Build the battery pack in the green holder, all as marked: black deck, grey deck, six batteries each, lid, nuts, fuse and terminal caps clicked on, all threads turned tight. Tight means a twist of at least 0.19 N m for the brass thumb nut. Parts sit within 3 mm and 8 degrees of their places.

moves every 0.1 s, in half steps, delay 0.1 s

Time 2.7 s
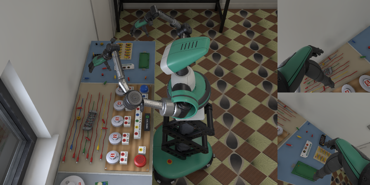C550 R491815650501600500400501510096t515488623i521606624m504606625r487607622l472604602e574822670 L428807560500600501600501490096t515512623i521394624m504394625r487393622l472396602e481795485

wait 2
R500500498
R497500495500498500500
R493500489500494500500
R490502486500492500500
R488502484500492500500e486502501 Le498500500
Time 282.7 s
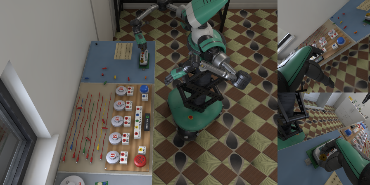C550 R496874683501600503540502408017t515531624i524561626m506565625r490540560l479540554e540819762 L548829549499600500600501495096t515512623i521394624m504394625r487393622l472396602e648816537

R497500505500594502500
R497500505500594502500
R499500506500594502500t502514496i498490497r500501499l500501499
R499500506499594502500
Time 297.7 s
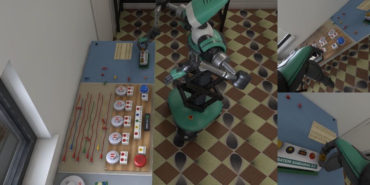C550 R496874682500600500405500530019t516530624i524562625m507564626r490543556l478542551e535815758 L548829549499600500600501495096t515512623i521394624m504394625r487393622l472396602e648816537

R501498506500404500500t500499500i500502500m500502500
R503498505500388500500t499499500i500502500m500503499
R503498503499390502500t499497500i500503500m500504500
R500498500499396502500i499502500e552504535
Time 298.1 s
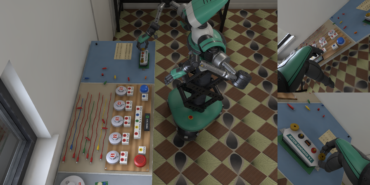C550 R496874683501600501405501468024t516528624i524567625m507567625r490543556l478542551e547817769 L548828549499600500600501495096t515512623i521394624m504394625r487393622l472396602e648816537

R498496500499404502500
R498496500499408502500
R498498500498408500500
R498498500498408500500
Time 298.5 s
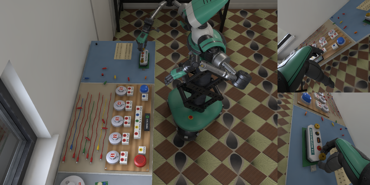C550 R497874682501600501447501415028t515525624i523568625m507569626r490543556l478542551e554817774 L548829549499600500600501495096t515512623i521394624m504394625r487393622l472396602e648816537

R498498500498406500500m500501500r500499501l500500501e460496473
R498500500500396500500i501500500
R498498500500384500500
R500500500500376498500
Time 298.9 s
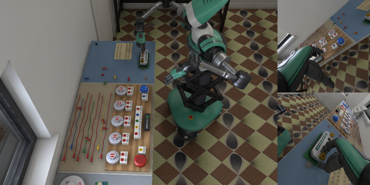C550 R496874683501600501516501401029t515525624i524568625m507570626r490542556l478542552e546817768 L548828549499600499600501495096t515512623i521394624m504394625r487393622l472396602e648816537

R500500498500374498500e424500417
R500500498500376500500r500498502l501498503
R500500498502376501500t500499500i500501500r500498506l500499503e439494408
R500500500502376501500r500499506l501498505
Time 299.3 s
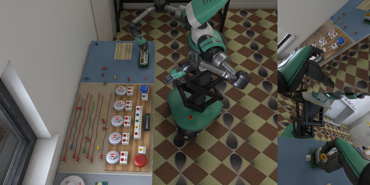C550 R496874683501600500587500450029t515525624i524568625m507570626r490541558l478540553e531818752 L548829549499600499600501495096t515512623i521394624m504394625r487393622l472396602e648816537

R500498500504388501500r500500504
R500500500504430499500r500500502l501499504e480492453
Rr500500502l500500502
R499500502502496501500r500500502l500500502
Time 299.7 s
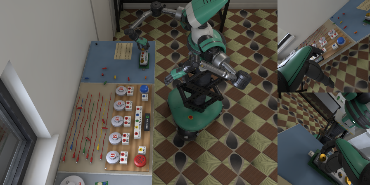C550 R496874683501600502599499512030t515524624i524569625m507570626r490540563l479539558e523817738 L548829549499600500600501495096t515512623i521394624m504394625r487393622l472396602e648816537

Rr500500502
Rt500503500i500497500m500496499r500500502
Rt500508500i500491500m500490499
R500500500500502500500t500511500i500488500m500488500
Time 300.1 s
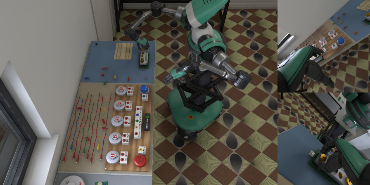C550 R495874683500600502599499512028t515526624i524568625m507568625r490540566l479539559e523817737 L548829549499600500600501495096t515512623i521394624m504394625r487393622l472396602e648816537

R500500502500504500500t500502500i499500500m500499500
R500500502500508500500t500506498i499501499m499498498r500500498l500500499
R500500500500524502500t501513495i498499498m499495496r500500497l501500497
R500500500500542502500t502515495i499495498
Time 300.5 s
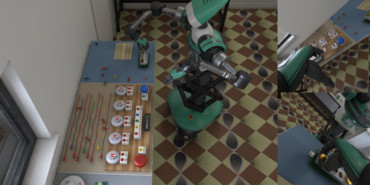C550 R496874683500600503600500508020t515529624i523564625m506565625r490540565l478539559e523817738 L548829549499600500600501495096t515512623i521394624m504394625r487393622l472396602e648816537

R500498502499566502500t502515495i499493498m500490496r500500497
R500498502499584502500t501511497i500494499m500491497r500500497l501500497e528500557
R500498502498592500500t501509498i500495499m500492498
R500498502500594500500t501511497i499495499m499491497r500500497
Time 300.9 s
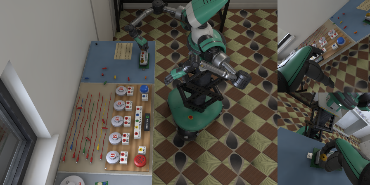C550 R496874683500600503591502459018t515531624i524562625m507565625r490540561l479539555e527818746 L548829549499600500600501495096t515512623i521394624m504394625r487393622l472396602e648816537

R499498502500594502500t501514496i499494498r500500497l500500498e549498568
R499498502499594502500m499490496l500500498
R499498504499594502500r500501498l500501498
R499500504499594502500m500489496
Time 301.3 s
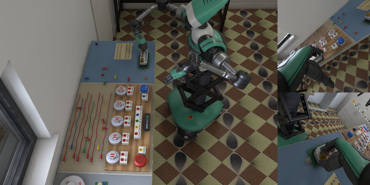C550 R496874683501600503545502411018t515532624i524562625m506566625r491540559l479539553e537818760 L548829549499600500600501495096t515512623i521394624m504394625r487393622l472396602e648816537

R499500504499594502500r499501498l500501499e560492551
R499500504499596502500
R499500504500596502500
R499500504500594502500i498493498r500502499l500501499
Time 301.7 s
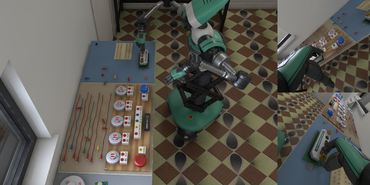C550 R497874683502600502479502402017t516532624i524563625m507566626r490541557l479540552e549817770 L548829549499600500600501495096t515512623i521394624m504394625r487393622l472396602e648816537

R499500504500592502500
R501500504500590502500
R499500504500592502500
R499500502501594504500e471490482
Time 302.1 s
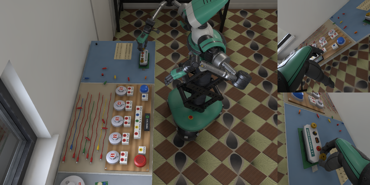C550 R497874682502600501424502435018t516532624i524564625m507566626r490543556l478541551e553817773 L548829549499600500600501495096t515512623i521394624m504394625r487393622l472396602e648816537

R497500503501594504500
R497500503500596502500
R499500502500596502500e429488437
R499500502502590501500t498513496i499492498
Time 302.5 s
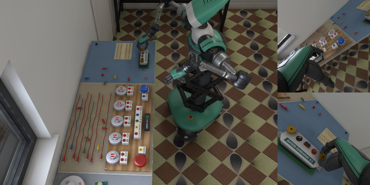C550 R496874682501600499400501498018t517532624i524563625m507565625r490543556l478541551e545815767 L548829549499600500600501495096t515512623i521394624m504394625r487393622l472396602e648815537

R499500502502556501500t497510497i499493498m499491496
R501498504502522501500t497512496m499491496
Rt498514495
Rt499515495
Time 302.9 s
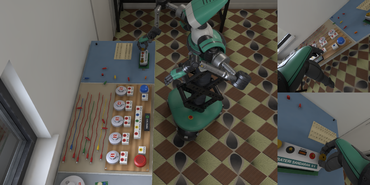C550 R496874682499600500405499531018t516530624i524562625m506564625r490543556l478541551e536814758 L547829549499600500600501495096t515512623i521394624m504394625r487393622l472396602e647816537

R501500504
R500500502500500500500
hold
hold
hold
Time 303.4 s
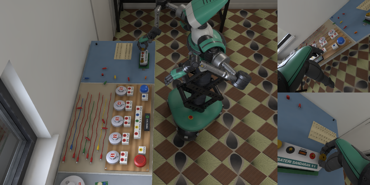C550 R496874682499600500405499531018t516531624i524562625m506564625r490543556l478541551e535814758 L548829549499600500600501495096t515512623i521394624m504394625r487393622l472396602e647816537

R501498504502498500500t498512496i499495498m500492497
R501498506501488498500t499505499i499498500m500497499
R501500506501446498500t500499500i500501500m500501500
R501498506500404500500t500499500i500501500
R502498508500388502500t499499500i500502500m500502500
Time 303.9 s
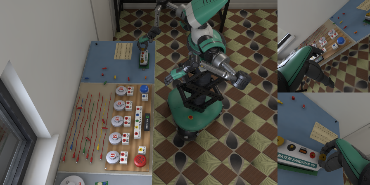C550 R496874682500600501401500517019t517530624i524563625m506565625r490543556l478541551e538814761 L547829549499600500600501495096t515512623i521394624m504394625r487393622l472396602e647816537

R501498506499390502500t499498500i500502500m500503500
R500498502498396500500t499497500i500502500m500504500e555502538
R500498500498404500500i500501499
R498496500499408502500m500501500
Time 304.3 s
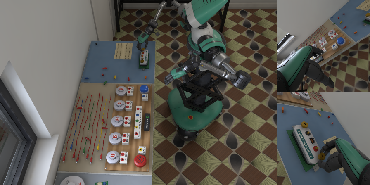C550 R497874683501600501417501444026t516527624i524568626m506568625r490543556l478541551e553817773 L548829549499600500600501495096t515512623i521394624m504394625r487393622l472396602e647816537

R498498500499410502500t500499500
R498498500498408500500
R498498500500406500500i500499500
R498500500500398500500i500500501r500500501l500500501
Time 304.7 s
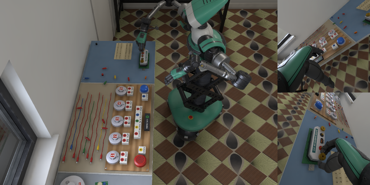C550 R496874683501600501469501405028t516526624i524568625m506569625r490543556l478541551e552817772 L548828549499600500600501495096t515512623i521394624m504394625r487393622l472396602e647816537

R500500500500388500500e433498446
R500500500500380498500
R500498498500376498500
R500500498500376500500e426500409
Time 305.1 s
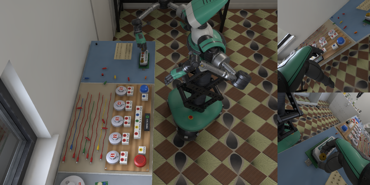C550 R496874683501600501545501411028t516526624i524568626m506569625r490543557l478541552e539817762 L548829549499600499600501495096t515512623i521394624m504394625r487393622l472396602e647816537

R500500498502376500500i500500499r500499500
R500500500504376501500i500501500r500500503l501498503e447492408
R500502500504384501500t499499500r500500504l500499503
R498500500502426501500r500500504l500499504
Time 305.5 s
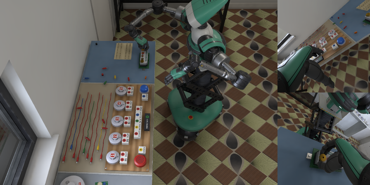C550 R496874683501600501598500480028t516526624i524568625m506569625r490542558l478541552e526817744 L548829549499600499600501495096t515512623i521394624m504394625r487393622l472396602e647816537

hold
R499500502502494501500r500500502
R500500502r500500502l500500502
hold
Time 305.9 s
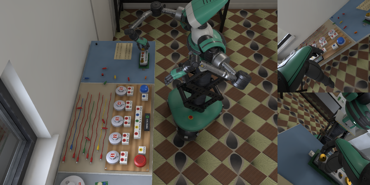C550 R496874683500600502599500513029t515525624i524569626m506569625r490542562l478540556e523817738 L548829549499600500600501495096t515512623i521394624m504394625r487393622l472396602e647816537

R500500500500502500500t500502500i499496500m500497500r500498504l501499503
Rt500507500i499491500m500492500
R500500500500502500500t500511500i500489500m500489500
R500500500500504500500i500494500m500498500
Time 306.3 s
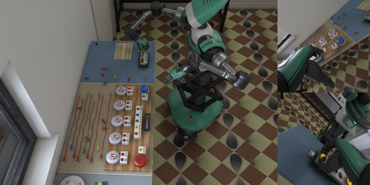C550 R496874683500600502599500512024t515527624i524566626m506566625r490540566l479539559e523817737 L548829549499600500600501495096t515512623i521394624m504394625r487393622l472396602e648816537

R500500500500508500500t500502499i500498499m500498498
R500500502500522500500t501508497i499496498m500495497r500500498l500500499e505496513
R500500502500538502500t501514495i498493497m500491496r500500497l501500497
R500500502500562502500t502512497i499495498m500493498
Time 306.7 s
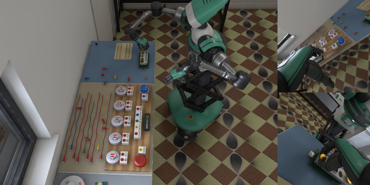C550 R496874683500600502600500505020t515529624i524561626m506565625r490540566l479539559e524817739 L548829549499600500600501495096t515512623i521394624m504394625r487393622l472396602e648816537

R500498502499582502500i499494498m499492498r500500497e528502555
R499498502498592500500t502512496r500500497l501500497
R499498502498594500500t503514496i499493498m499491497
R499500502500596502500t503515496i498492498m500490496r500500497e550498570
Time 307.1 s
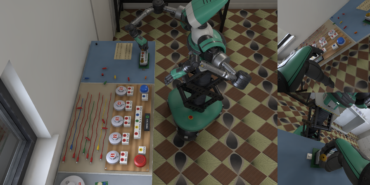C550 R496874683500600503588501453018t514530624i524561625m506565626r490540562l479539556e529817749 L548828549499600500600501495096t515512623i521394624m504394625r487393622l472396602e648816537

R499498502500596502500t503516495m500489495r500500497l500500498
R499498504499594502500i498491497
R499498504499594502500r500501498l500501498
R499500504499594502500e560494551
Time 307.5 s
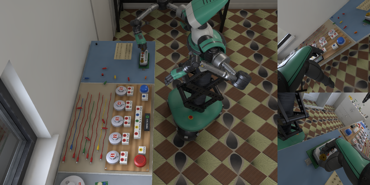C550 R496874683501600503539502408018t515531624i524562626m506565626r491540559l479539553e540817763 L548829549499600500600501495096t515512623i521394624m504394625r487393622l472396602e647816537

R499500504499594502500
R499498504500594502500t502514496i498490497m499488496r499501499l500501499
R499500504500594502500
R499500504500592502500
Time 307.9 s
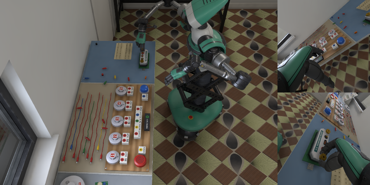C550 R497874682502600502473503404018t515532624i524562626m506566626r491541558l479540552e550817772 L548829549499600500600501495096t515512623i521394624m504394625r487393622l472396602e647816537

R501500506500592502500i498489496r500501499l500501499
R499500504500592502500
R499500504501594504500e473488482
R499500502501594504500r500501499
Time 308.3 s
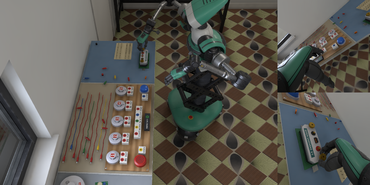C550 R497874682502600501420502441018t516531624i524563626m506565626r490542557l479541551e553817773 L548829549499600500600501495096t515512623i521394624m504394625r487393622l472396602e647816537

R499500502500596502500
R499500502502596501500e427484437
R500500502502590501500
R500498502502560501500
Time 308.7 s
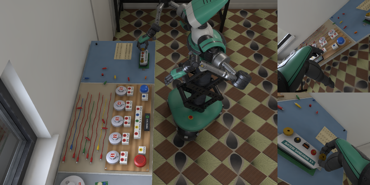C550 R496874682501600499400501505017t517531624i524562626m506564626r490542556l478542551e541814764 L548829549499600500600501495096t515512623i521394624m504394625r487393622l472396602e647816537

R501498504502526500500t498515495i498489497m500491496
Rt498510497i499492498m500494497
Rt498512496m500493497
R500500502500500500500t498514496i498491497
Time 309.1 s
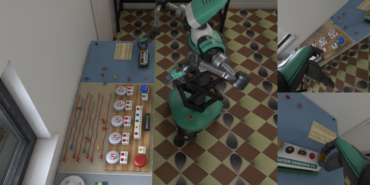C550 R496874682500600500405500532018t517530624i524562626m506563625r490542556l478542550e535813758 L548829549499600500600501495096t515512623i521394624m504394625r487393622l472396602e647817537

hold
hold
hold
R500500502500500500500
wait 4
R502498501502496500500t499507498i499496499m500496499
R503498503502484500500t501500500i500499500m500499500
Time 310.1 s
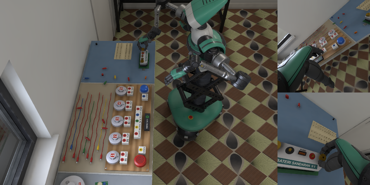C550 R496874682500600500405500533018t516530624i524561625m506563625r490542556l478542550e535813758 L548829549499600500600501495096t515512623i521394624m504394625r487393622l472396602e647817537

R503498503502444500500t500499500i500501500m500501500
R503498503500404500500t499498500i500501500m500502500
R503498505499388502500t499498500i500502500m500503500
R503498503499390502500t499497500i500502500m500503500e573512556
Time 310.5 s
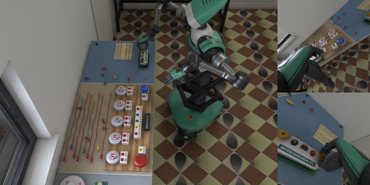C550 R496874682501600501400501498022t517528624i524564626m506565626r490542556l478542550e543815765 L547829549499600500600501495096t515512623i521394624m504394625r487393622l472396602e647817537

R500498502499396502500t499497500i499505499m500504500r500500503l500498502
R498498499499404502500r500499504l500498505
R498498500499408502500i499503499r500498507l500499504
R499498502498410500500t499499500i500501500l501499506
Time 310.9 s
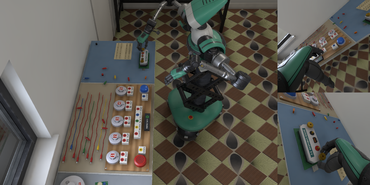C550 R497874682501600501428501431029t516525624i524569625m506569626r490542558l478540553e554817774 L548829549499600500600501495096t515512623i521394624m504394625r487393622l472396602e647817537

R499498502498410500500i500499500r500500504
R498498500498406500500r500500502l500499504
R498498499500396500500r500500502l500500502e445492460
R498500499500386500500
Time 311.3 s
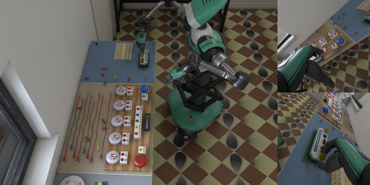C550 R497874683501600501485501401031t515524624i523570625m506570626r490541564l479539558e550818771 L548828549499600499600501495096t515512623i521394624m504394625r487393622l472396602e647817537

R500500498500380500500r500500502
R502502500500378498500e425502421
R500500500502376500500
R498500500502376500500e437496408
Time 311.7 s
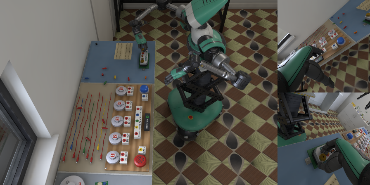C550 R496874683501600501564500423031t515524624i523569625m506570626r490541566l479539559e535817758 L548829549499600499600501495096t515512623i521394624m504394625r487393622l472396602e647817537

R498500499502376501500
R500498498504384501500e460490419
R500498498504426501500
R498498500502470501500
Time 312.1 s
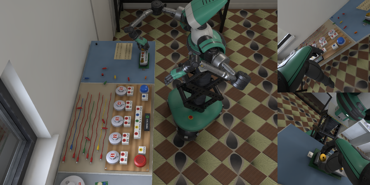C550 R496874683501600501600499500031t515524624i523569625m506570626r490541566l479539559e524817740 L548829549499600500600501495096t515512623i521394624m504394625r487393622l472396602e647817537

hold
hold
R500500502
hold
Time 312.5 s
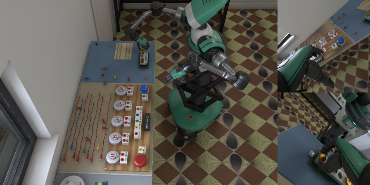C550 R495874683500600502599500513031t515524624i523569625m506570626r490541566l479539559e523816737 L548829549499600499600501495096t515512623i521394624m504394625r487393622l472396602e647817537

R500500500500502500500t500505500i500495500m500493499
Rt500511500i500489500m500488499
R500500500500504500500t500512500i500489500
Rt500503499i500500499m500499499r500500499
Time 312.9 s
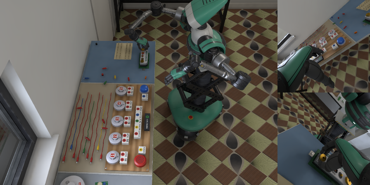C550 R496874683500600502599500512020t515529625i524563626m506564626r490541566l479539559e523816738 L548829549499600500600501495096t515512623i521394624m504394625r487393622l472396602e647817537

R500500500500514500500t501509496i499501498m500497497r500500497l500501498
R500502500500530500500t501513495i499499498m500495496l501500497
R500500502500552502500t501510497i500498499m500495498r500500497l501500497
R500498502500574502500t500510498i500496500m500493498r500500497l501501498e524496548
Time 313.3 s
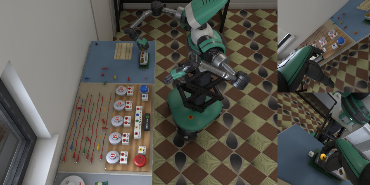C550 R495874683500600502600500496019t516530624i523563624m506565625r490541564l479539557e524817739 L548829549499600500600501495096t515512623i521394624m504394625r487393622l472396602e647817537

R500498502500588502500m500492498l500500498
R501498504500592502500t501511497i499495499m500491497r500500497l500500498
R501500504498594500500t502513496m499490496l500500498
R499498502498594500500t503515495i499495498m499489496r499500497l500501498e557498573
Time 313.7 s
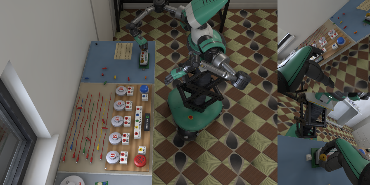C550 R496874683500600503579502439018t514531624i524562625m507565625r491541560l479539555e530817751 L548829549499600500600501495096t515512623i521394624m504394625r487393622l472396602e647817537

R499498502499594502500l500501498
R499498504500594502500t502514496i499494498r500501497l500501498
R499498504500596502500t501513496r500501498l500501498
R499500504499596502500
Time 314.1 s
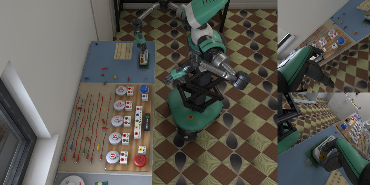C550 R496874683501600503523503403018t516532624i524563625m506566626r490541557l478541552e541817764 L548829549499600500600501495096t515512623i521394624m504394625r487393622l472396602e647817537

R499500504499594502500e555494542
R499498504499590502500m500488495r500501499
R499500504500590502500
R501500504500590502500
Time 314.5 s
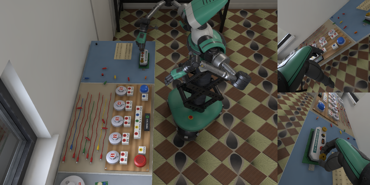C550 R497874682502600502458502409018t516532624i524564625m506566626r490542556l478541551e552816772 L548829549499600500600501495096t515512623i521394624m504394625r487393622l472396602e647817537

R501500504500590502500
R499500504500592502500
R499500502502594501500e460486473
R499500502502596501500
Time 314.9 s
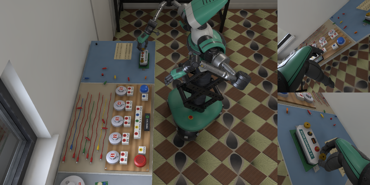C550 R497874682502600500411502453018t517532624i524564625m507565625r490542556l478541551e552817773 L548829549499600500600501495096t515512623i521394624m504394625r487393622l472396602e647817537

R499500502503596503500
R499500502500594502500t498513496r499501500e430482433
R499498502500580502500
R500498502502546501500
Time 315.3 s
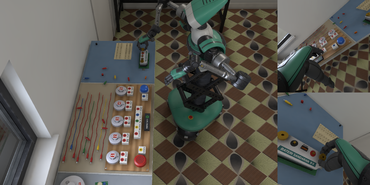C550 R496874682500600499402500519018t517531624i524563625m507565625r490542556l478541551e540813763 L548829549499600500600501495096t515512623i521394624m504394625r487393622l472396602e647817537

hold
hold
R502498501500500500500
hold
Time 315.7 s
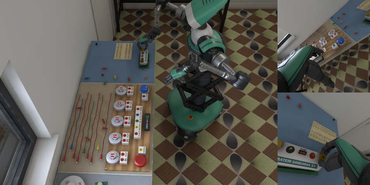C550 R496874682500600500405500532018t516531624i524563625m507565625r489543556l478541551e535812757 L548829549499600500600501495096t515512623i521394624m504394625r487393622l472396602e647817537

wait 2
Ri499495499m499490496
R501500504500496500500t499506498i500498499m500495498
R501500504502486500500t500499500i500500499m501500500
R501498506502446500500i500501500m500501500
R501498504502406500500t500499500i500502500m500502500
